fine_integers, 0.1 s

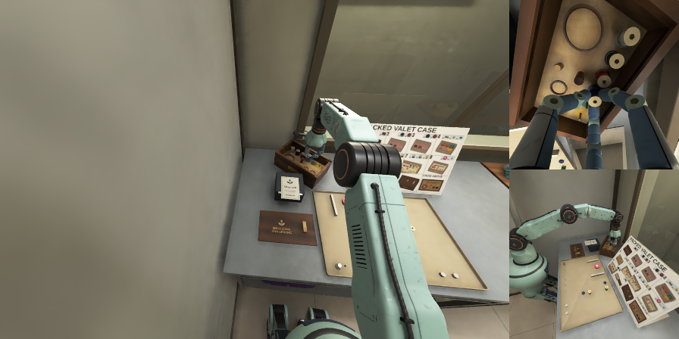R 678 0 85, 3 1 -100, 75 -66 2, 14, tips 0 -14 146, 14 8 146, -13 7 146. Base. Camera 51 217 665, 66 6 -75, 9 -100 0
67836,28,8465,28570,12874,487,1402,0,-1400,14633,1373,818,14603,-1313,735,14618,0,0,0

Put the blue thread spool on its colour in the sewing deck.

67820,22,8052,28567,12871,493,0,0,-573,14229,349,204,14046,-296,116,14040,7,3,0
